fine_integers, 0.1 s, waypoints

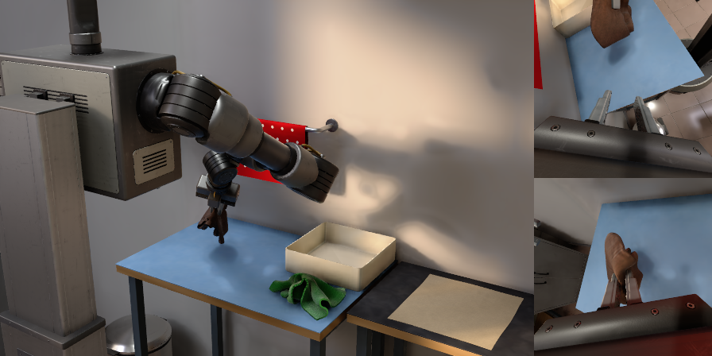R 468 2 959, 43 42 -80, 42 -88 -24, 10. L 524 248 982, -1 -61 -79, -79 48 -37, 40. Base. Camera -900 -1088 1640, 79 53 -32, 55 -83 -1
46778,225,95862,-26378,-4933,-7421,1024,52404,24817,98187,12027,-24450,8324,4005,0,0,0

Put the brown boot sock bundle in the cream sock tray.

48169,-4368,97366,-26436,-5050,-7366,527,53955,24985,98724,8742,-25850,9520,4005,5,0,-1
